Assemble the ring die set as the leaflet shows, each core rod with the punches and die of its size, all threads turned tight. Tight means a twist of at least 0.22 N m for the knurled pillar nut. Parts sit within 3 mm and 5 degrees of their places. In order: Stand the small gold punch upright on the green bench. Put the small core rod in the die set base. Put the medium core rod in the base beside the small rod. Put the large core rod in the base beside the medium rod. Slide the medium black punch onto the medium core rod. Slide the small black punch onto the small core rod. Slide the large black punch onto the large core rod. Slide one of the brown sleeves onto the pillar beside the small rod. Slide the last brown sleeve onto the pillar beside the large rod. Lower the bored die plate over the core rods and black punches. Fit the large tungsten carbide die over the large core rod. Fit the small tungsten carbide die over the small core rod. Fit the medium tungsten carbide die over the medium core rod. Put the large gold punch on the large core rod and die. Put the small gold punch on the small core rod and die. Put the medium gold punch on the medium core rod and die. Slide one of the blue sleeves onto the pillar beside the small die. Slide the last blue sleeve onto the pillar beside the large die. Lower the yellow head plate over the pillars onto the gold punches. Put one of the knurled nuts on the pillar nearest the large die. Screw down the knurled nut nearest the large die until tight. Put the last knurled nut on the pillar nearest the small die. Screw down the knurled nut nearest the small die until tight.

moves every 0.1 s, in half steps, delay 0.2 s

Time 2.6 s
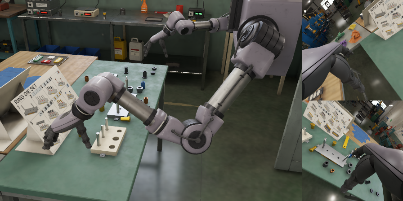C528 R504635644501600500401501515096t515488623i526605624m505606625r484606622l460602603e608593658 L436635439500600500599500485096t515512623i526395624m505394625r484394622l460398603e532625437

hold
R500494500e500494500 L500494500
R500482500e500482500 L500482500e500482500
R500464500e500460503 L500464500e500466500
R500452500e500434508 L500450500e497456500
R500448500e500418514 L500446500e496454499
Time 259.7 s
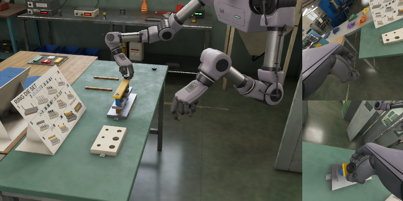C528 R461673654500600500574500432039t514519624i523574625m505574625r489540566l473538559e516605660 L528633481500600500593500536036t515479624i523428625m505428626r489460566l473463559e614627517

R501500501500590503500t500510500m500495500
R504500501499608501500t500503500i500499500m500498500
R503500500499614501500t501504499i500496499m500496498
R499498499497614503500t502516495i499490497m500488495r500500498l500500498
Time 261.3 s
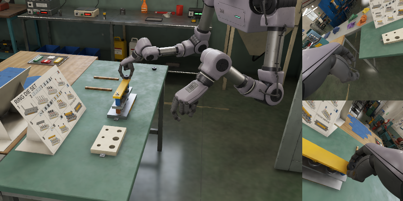C528 R461674653500600499407501536024t516528624i522567625m505569625r488541557l473539552e564626663 L528633481500600500593500536036t515479624i523428625m505428626r489460566l473463559e614627517

R499496504503610500500i499486496m500484494r500501499
R500496503501612499500
R501496504501612499500t501524492i499487496m500485494
R501496504501612499500t501523492i499488496
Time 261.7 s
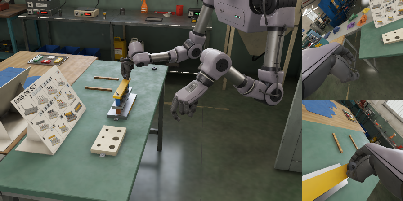C528 R460674653500600499460501592024t515528624i522566625m505568626r488542556l472540551e551626645 L528633481500600500593500536036t515479624i523428625m505428626r489460566l473463559e614627517

R503496503501606499500
R504496501501570499500m500486494
Ri499489497
R504496499499506499500t504524492
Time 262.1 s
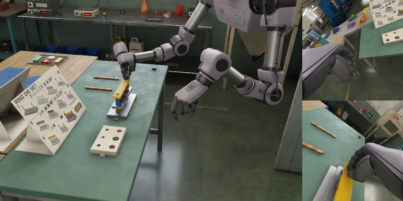C528 R460674654499600500538500593025t514527624i522566625m505568626r488543556l472540551e532619638 L528633481500600500593500536036t515479624i523428625m505428626r489460566l473463559e614627517

hold
hold
R503496500500492500500t503518495i499492498m500489496
R503496500500480500500t501506499i500497500m500496499
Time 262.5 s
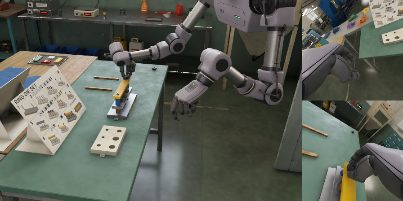C528 R460674654500600500548500587025t513527624i522566625m505568626r488543556l472540551e528617637 L528633481500600500593500536036t515479624i523428625m505428626r489460566l473463559e614627517

R501496499499448499500t499500500i500501500m500501500
R501496499499414499500t499500500
R503500497500394500500t499500500i500501500m500502500
R504502496500392500500i500501500
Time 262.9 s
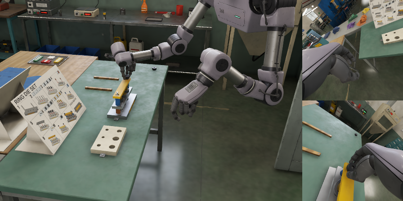C528 R460673654500600500533500594027t514525624i522566626m505568626r488543556l472540551e533619638 L528633481500600500593500536036t515479624i523428625m505428626r489460566l473463559e614627517

R503500497500432500500t500498499i500503500m500503500
Rt500494499i501506499m500506499r500499503l500499502
R499500499499492501500t501494499i501506499m500504499r500498506l501498505
Rt501497501i500503500m500501500r500498508l501498506
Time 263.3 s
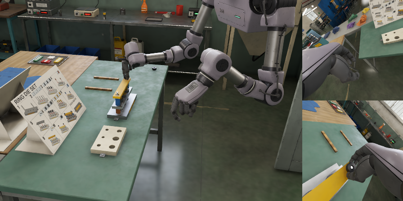C528 R460673654501600500473500596030t513524624i522569626m505570626r488543556l472540551e549626643 L529633481500600500593500536036t515479624i523428625m505428626r489460566l473463559e614627517

Rl500499505
Rt501502500m500499500r500499505l500500504
Rt501506500i500496500m500496500
Ri500495500m500495500
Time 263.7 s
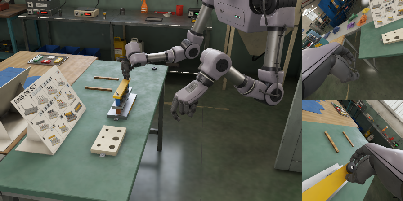C528 R460673654500600500467500594040t514518624i523574625m505574626r489540563l473538557e550626644 L528633481500600500593500536036t515479624i523428625m505428626r489460566l473463559e614627517

Ri500495500m500495500
Rt500504500i500495500m500495500
Rt500504500i500495500m500494500
Rt500499500i500497500m500500499
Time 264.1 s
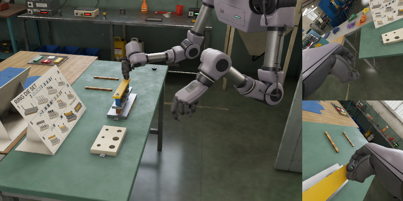C528 R460673654500600500467500594030t515524624i522569625m505569626r489540566l473538559e550626644 L528633481500600500593500536036t515479624i523428625m505428626r489460566l473463559e614627517

Rt501512497i500494498m500494497r500501499l500500499
Rt502526492i499488496m500488495r500500497l500500497
Rt504535486i499483494m500483493
R500500500500506500500r500500497
R500500500500532500500i499482494m500482493r500500497l500500498
R500500503500558500500t503533487r500500497l500500498
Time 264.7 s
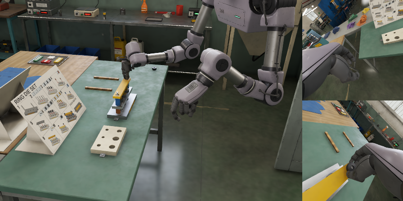C528 R460673654500600500467500594025t515527624i522566625m505567625r489540564l473538557e550626644 L528633481500600500593500536036t515479624i523428625m505428626r489460566l473463559e614627517

R500500503500576500500r500500497l500500498
R503500503500578500500t507533486r500501497l500501498
R503500503500580500500
R504500501501574499500t510534486i499485495m500481492r500501498l500501498
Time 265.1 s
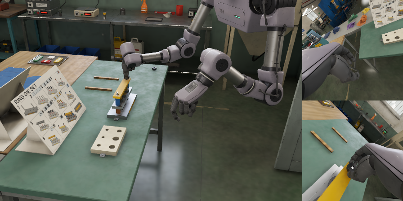C528 R459673654499600500500500600024t511527624i522565625m505568625r489540560l473538555e541623640 L528633481500600500593500536036t515479624i523428625m505428626r489460566l473463559e614627517

R504500501500548497500
R504500499
Rt514534486r500501499l500501499
hold
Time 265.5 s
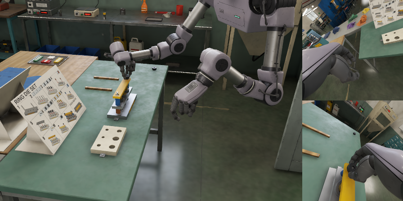C528 R459673654499600501544500590024t509527624i522564625m505568625r488541558l473539553e529617637 L528633481500600500593500536036t515479624i523428625m505428626r489460566l473463559e614627517

Rt511527491i499489496m500485494
R504500499500496500500t503509498i500496499m500495498
R504500499500484500500t498500500i500500499m500501500r500499501l500499501
R503502497499450499500t499500500i500501500
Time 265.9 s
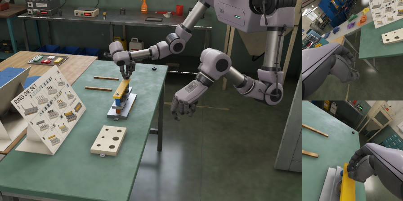C528 R459673654500600500547500588024t510527624i522564625m505568625r488542557l472540551e529617637 L528633481500600500593500536036t515479624i523428625m505428626r489460566l473463559e614627517

R503502497499414499500t499500500m500501500
R504500496500394500500t499500499
R503500497501396501500t499498499i500502500m500503500
R501498499501430501500t502494500i501506500m500506500r500500502l500499502
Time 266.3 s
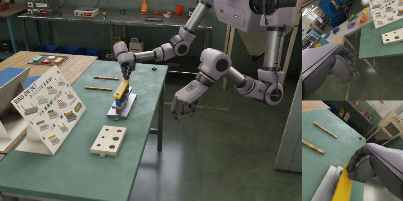C528 R460673654500600500516500599029t509524624i522567625m505570626r488541557l472539552e537621639 L528633481500600500593500536036t515479624i523428625m505428626r489460566l473463559e614627517

Rt504494501i501507500r500499505l500499504
Rt505497501m500502500r500499506l500499505
R499500499500498500500t504500500i500502500m500499500r500499505l500499504
Ri500499500r500500504l500500503
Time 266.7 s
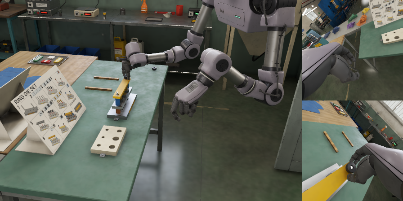C528 R460673654500600500468500595039t511519624i523573625m505575626r489541560l473538554e549626644 L529633481500600500593500536036t515479624i523428625m505428626r489460566l473463559e614627517

Ri500499500l500500502
Rt501502500i500498500m500498500
Rt501504500i500496500m500495500
Ri500495500m500494500
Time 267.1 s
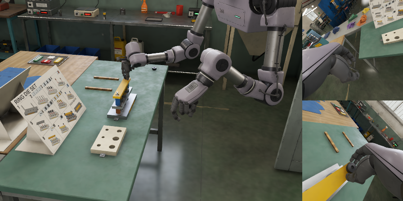C528 R460673654500600500467500594039t514520624i523574625m505574626r489540566l473538559e549626644 L528633481500600500593500536036t515479624i523428625m505428626r489460566l473463559e614627517

Rt500504500i500495500m500494500
Rt500503501i500495500m500494500
Rt500503500i500495500m500500499
Rt500499500i500497500
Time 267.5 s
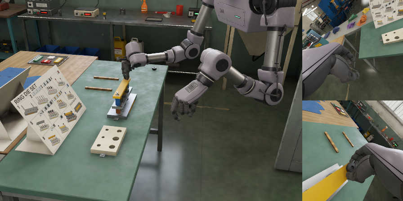C528 R460673654500600500467500594030t515523624i522569625m505569626r489540566l473538559e549626644 L528633481500600500593500536036t515479624i523428625m505428626r489460566l473463559e614627517

Rt501513497i500494498m500492497r500500499l500500499
Rt502523493i499489496m500486495r500500497l500500497
Rt502521494i499490497m500487496
R500500500499504501500t502524493i499489497m500486496r500500497
R500500500499530501500t502523493r500500497l500500498
R500500500500560500500m500487495l500500498
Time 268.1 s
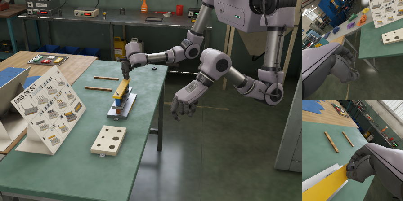C528 R460673654500600500467500594025t515526624i522566625m505567625r489540564l473538557e549626644 L528633481500600500593500536036t515479624i523428625m505428626r489460566l473463559e614627517

R500500500500576500500t504525491i499488496m500486494r500500497l500500498
R501500501500580500500t508528490i499487496m500484493l500501498
R501500501500580500500t511531488i499485495m500482492r500501497l500501498
R497500503499576499500t512533487i499484494l500501498
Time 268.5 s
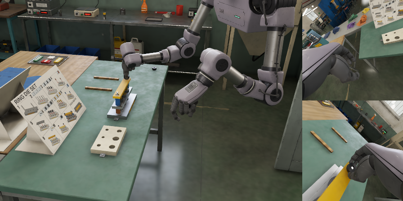C528 R460673654500600500500500600025t509526624i522566625m505567626r489540560l473538555e541623640 L528633481500600500593500536036t515479624i523428625m505428626r489460566l473463559e614627517

R499498501500550500500t515533487r500501498l500501498
R496498501500522500500t517532487i499483494r500501498
Rt519533487m500484493l500501499
hold
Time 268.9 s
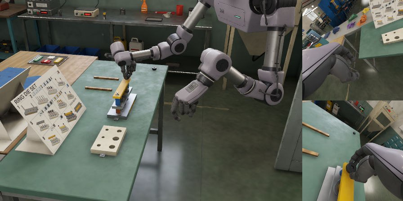C528 R460673654500600500546500589023t505527623i522566625m505565625r488541557l473539552e530617638 L528633481500600500593500536036t515479624i523428625m505428626r489460566l473463559e614627517

Rt512524492i499485496m500490496r500501500
R490498504500496503500t504509498i500495499m500497499r500500501
R490498504500484503500t499500500i500500499m500501500
R491498503500448500500t500499500i500501500r500499500
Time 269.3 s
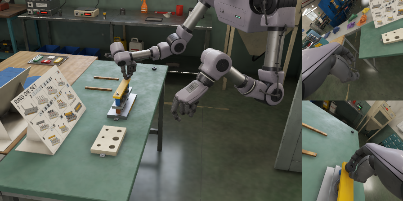C528 R461673654501600500548500588022t508528623i522567625m505563624r488542556l472540551e529617637 L529633481500600500593500536036t515479624i523428625m505428626r489460566l473463559e614627517

R493498501500412500500
R496498499500394500500t501500499i500501500m500499499
R499498499501398501500t500498499i500503500m500500499
R499498499501434501500t503493500i501506500m500505499r500499503l500499503
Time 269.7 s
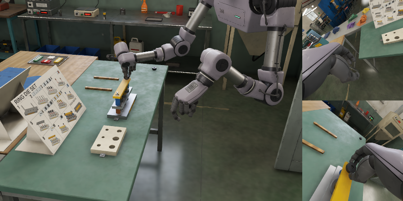C528 R460673654501600500515500599028t507525623i522569625m505567625r488542556l472540551e537621639 L528633481500600500593500536036t515479624i523428625m505428626r489460566l473463559e614627517

Rt506493501i501506500m500507500r500499505l500499504
R499500499499496501500t506496501i500503500r500500507l500499504
Rt504500501m500502501r500499506l500499504
Ri500499500r500499504l500499504
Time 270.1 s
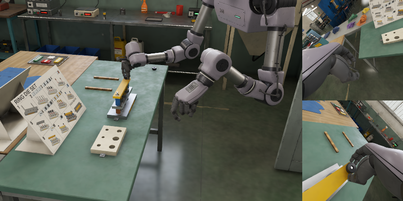C528 R460673654500600500467500594038t510520623i523574625m505572624r488541559l473539554e549626644 L529633481500600500593500536036t515479624i523428625m505428626r489460566l473463559e614627517

R500500500i500499500r500500503
Rt501501500
Rt501503500i500498500m500497500r500500501l500500501
Rt501504500i500496500m500495500
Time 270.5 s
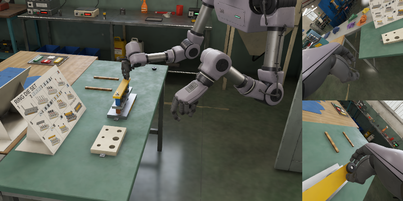C528 R460673654500600500467500594040t514519624i523575625m505574625r489540565l473538558e550626644 L528633481500600500593500536036t515479624i523428625m505428626r489460566l473463559e614627517

Rt500504500i500496500m500495500
Rt500503500i500496500m500495500
Rt500503500i500496500m500495500
Rt500503500i500496500m500500499
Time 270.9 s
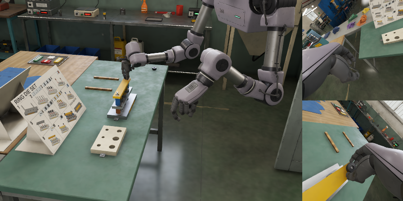C528 R460673654500600500467500594031t515524624i523570625m505569626r489540566l473538559e550626644 L528633481500600500593500536036t515479624i523428625m505428626r489460566l473463559e614627517

Rt500499500i500496500m500501499
Rt500499500i500501500m500498499
Rt501512497i500495499m500491498r500500499l500500499
Rt502524493i499489497m500487496r500500497l500500497
R500500500500516500500t502525493i499488497m500487496
R500500500500546500500m500486495r500500497
R499500501500570500500t503526491i499488496m500485494r500500497l500500498
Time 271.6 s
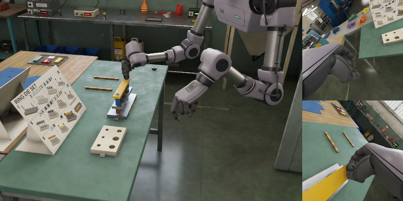C528 R460673654500600500467500594026t515526624i522566625m505567625r489540565l473538558e550626644 L528633481500600500593500536036t515479624i523428625m505428626r489460566l473463559e614627517

R501502501500578500500t506529490i499487496m500483493l500500498
R503500503500580500500t510532488i499486495m500481492r500500497l500500498
R506500503499578499500t514533487i499486495l500501498
R503500500500564500500r500501497l500501498
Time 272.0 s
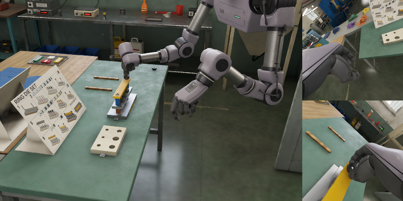C528 R459673654499600500508500600024t507527623i522564625m505568625r489540561l473538555e539622639 L528633481500600500593500536036t515479624i523428625m505428626r489460566l473463559e614627517

R499500501500534500500t516533487l500501498
hold
Rt519533487i499483494m500484493r500501498l500501498
R496500501500502500500
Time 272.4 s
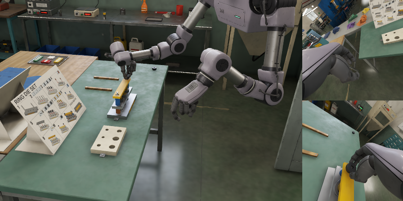C528 R460673654500600500547500588023t505528623i522566625m505565625r488541558l473539553e530617638 L528633481500600500593500536036t515479624i523428625m505428626r489460566l473463559e614627517

R490498504
Rt517532487i498481494m500488495r500501499
hold
Rt510517495i499490497m500494497
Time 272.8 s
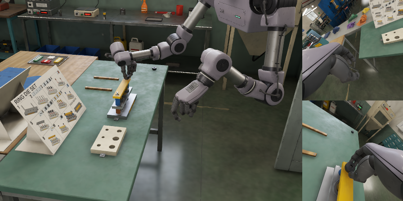C528 R461673654501600500548500588022t509528623i522567625m505563624r488542556l472540551e529617637 L529633481500600500593500536036t515479624i523428625m505428626r489460566l473463559e615627517

Rt499500500i500499500m500499500r500499501
Rt500499500i500501500m500501500
hold
Rt502500500i500501500
R494498503i500501500m500500499
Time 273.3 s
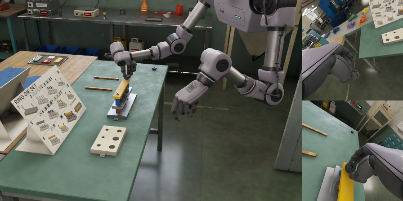C528 R461673654501600500548500588025t507526623i522568625m505564625r488542556l472540551e529617637 L529633481500600500593500536036t515479624i523428625m505428626r489460566l473463559e614627517

Rt502497500i500505500m500504500
Rt505492500i501508500m500509500r500499504l500499504
Rt507491501i501508500m500511500r500499505
Rt505495501i500504500m500507500r500498506l500499505
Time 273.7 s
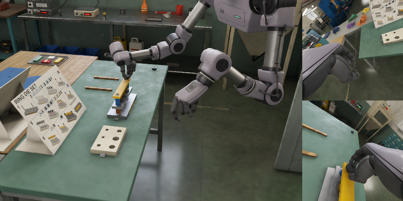C528 R460673654500600500548500587030t508524623i523570625m505567625r488542556l472540551e529617637 L529633481500600500593500536036t515479624i523428625m505428626r489460566l473463559e614627517

Rt502499501i500501500r500500506l500499504
Ri500499500m500499500r500500504l500499504
hold
Rr500500501
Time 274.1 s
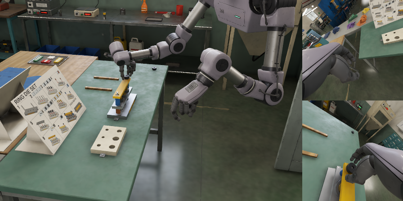C528 R460673654500600500548500588046t514516624i523578625m505577625r489540563l473538556e529617638 L528633481500600500593500536036t515479624i523428625m505428626r489460566l473463559e614627517

Rl500500501
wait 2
R500498500t501497500i500503500m500504501
R501496499
R501496499i500503500
R501496499
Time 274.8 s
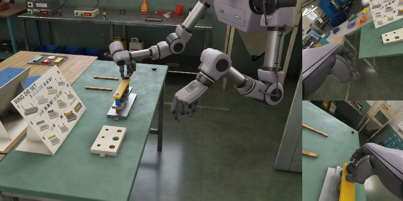C528 R460673654500600500548500588046t515516625i523577625m505577625r489540566l473538560e529617638 L528633481500600500593500536036t515479624i523428625m505428626r489460566l473463559e614627517

R500496500
R500498500500492500500
R500498500500454500500
R501500499500412500500
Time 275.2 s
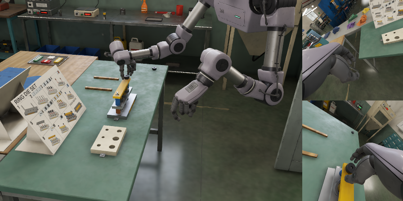C528 R460672654500600500548500588051t515514625i523580625m505580626r489540566l473538560e529617638 L528633481500600500593500536036t515479624i523428625m505428626r489460566l473463559e614627517

R504502499501390499500
R503500497501384499500
R501500499500382500500
R503500500499384501500
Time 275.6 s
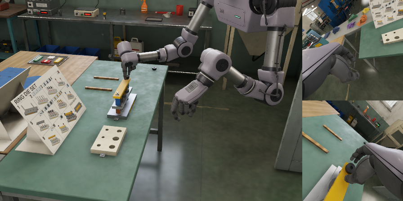C528 R460672654500600500499500600051t515514625i523580625m505580626r489540566l473538560e541623641 L529633481500600500593500536036t515479624i523428625m505428626r489460566l473463559e614627517

R503500500499384501500
R501494499500390503500
R500476500500430503500
R500454500499470501500
